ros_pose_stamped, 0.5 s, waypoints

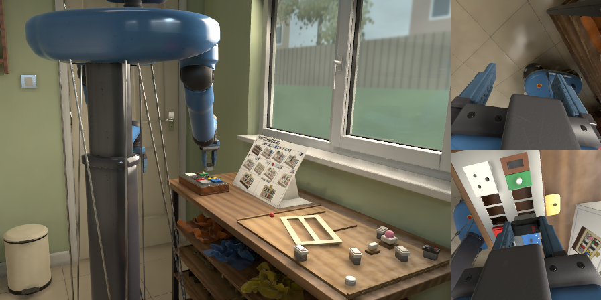R 637 -27 123, 0 0 -100, 77 -63 0, 44. L 537 353 74, 0 0 -100, 0 -100 0, 94. Base. Camera -1092 -751 548, 92 34 -18, 35 -94 2
right_pose: {position: {x: 0.6374, y: -0.0271, z: 0.1231}, orientation: {x: -0.904, y: -0.428, z: 0.001, w: 0.001}}
right_gripper: {position: 0.0438}
left_pose: {position: {x: 0.5374, y: 0.3526, z: 0.0737}, orientation: {x: 1.000, y: 0.000, z: -0.001, w: 0.001}}
left_gripper: {position: 0.0940}
base: {forward: 0.0000, left: 0.0000, turn_left: 0.000}

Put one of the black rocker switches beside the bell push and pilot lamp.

right_pose: {position: {x: 0.6352, y: -0.0299, z: 0.1246}, orientation: {x: -0.904, y: -0.428, z: -0.001, w: 0.002}}
right_gripper: {position: 0.0340}
left_pose: {position: {x: 0.5352, y: 0.3499, z: 0.0765}, orientation: {x: 1.000, y: 0.000, z: 0.000, w: 0.000}}
base: {forward: 0.0076, left: 0.0096, turn_left: 0.000}
